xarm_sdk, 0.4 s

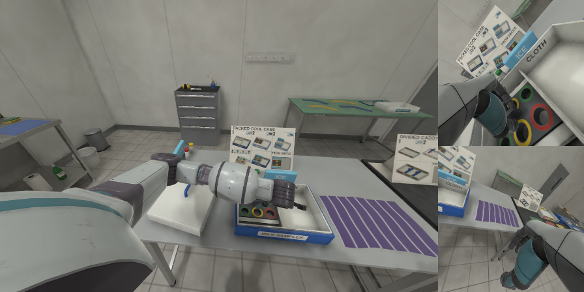R 460 -424 232, 1 0 -100, 100 0 1, 60, tips 22 18 153, 30 98 155, 6 98 155. L 621 184 70, -11 23 -97, -87 -50 -2, 25, tips 21 -34 153, 29 -80 155, 6 -79 154. Base. Head 39 34. Camera 151 56 698, 65 52 -56, 63 -78 0
right.set_servo_cartesian([460.2, -424.2, 231.7, 179.7, -0.2, 90.1])
right.set_gripper_position(430)
right.move_thumb(21.7, 17.7, 153.5)
right.move_index(29.7, 98.4, 154.9)
right.move_middle(5.9, 98.2, 154.5)
left.set_servo_cartesian([620.9, 183.9, 70.4, -178.9, 14.9, -59.7])
left.set_gripper_position(176)
left.move_thumb(20.9, -34.4, 152.9)
left.move_index(28.6, -79.7, 154.5)
left.move_middle(6.4, -79.1, 154.1)
base.move(0.0, 0.0, 0.0)
head.move(38.9, 33.8)

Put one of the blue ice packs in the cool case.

right.set_servo_cartesian([460.2, -423.9, 231.9, 179.7, -0.2, 90.1])
right.set_gripper_position(426)
right.move_thumb(21.7, 17.9, 153.4)
right.move_index(29.7, 98.7, 154.9)
right.move_middle(5.9, 98.5, 154.5)
left.set_servo_cartesian([621.0, 183.9, 84.6, -178.9, 14.9, -59.7])
left.set_gripper_position(204)
left.move_thumb(21.3, -33.4, 152.8)
left.move_index(29.1, -82.7, 154.6)
left.move_middle(5.4, -82.6, 154.2)
base.move(-0.2, 0.0, 0.0)
